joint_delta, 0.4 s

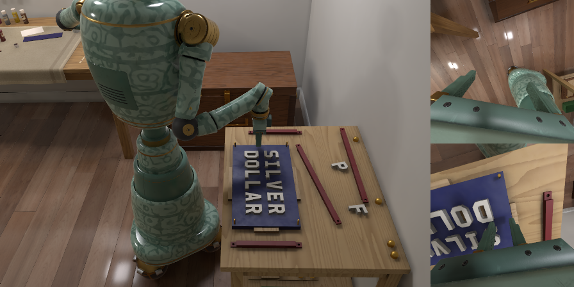R joints -32 2 43 131 72 -129 76, 118 -427 64, 0 1 -100, 87 50 0, 30. L joints 23 67 -46 108 87 -89 61, 349 383 74, 0 0 -100, 0 -100 0, 110. Torso joints 419. Base. Camera -926 -943 1055, 62 43 -65, 53 -84 -5

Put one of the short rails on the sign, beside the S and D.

R660580409408520391650500 L500499500499500500500500 B500500500
